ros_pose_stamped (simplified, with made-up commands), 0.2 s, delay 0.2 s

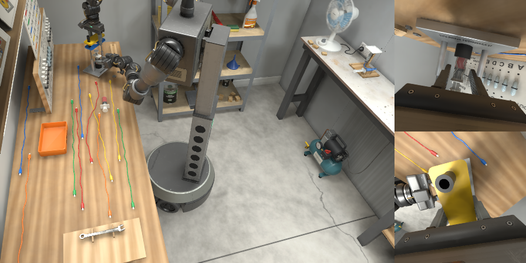R 623 -158 1046, 0 0 -100, 99 -17 0, 51. L 598 -140 932, 89 -29 -34, 31 95 0, 43. Base. Camera -222 1304 2050, 7 -68 -73, -97 -22 12
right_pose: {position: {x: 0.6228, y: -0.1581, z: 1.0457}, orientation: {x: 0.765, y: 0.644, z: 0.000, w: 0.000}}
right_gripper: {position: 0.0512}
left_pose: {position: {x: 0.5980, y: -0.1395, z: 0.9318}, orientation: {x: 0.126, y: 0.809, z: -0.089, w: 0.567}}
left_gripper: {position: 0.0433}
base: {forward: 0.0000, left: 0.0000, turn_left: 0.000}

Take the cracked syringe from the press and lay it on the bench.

right_pose: {position: {x: 0.6227, y: -0.1582, z: 1.0461}, orientation: {x: 0.765, y: 0.644, z: 0.001, w: 0.000}}
right_gripper: {position: 0.0401}
left_pose: {position: {x: 0.6228, y: -0.1482, z: 0.9295}, orientation: {x: 0.127, y: 0.809, z: -0.090, w: 0.566}}
base: {forward: 0.0001, left: 0.0000, turn_left: 0.000}
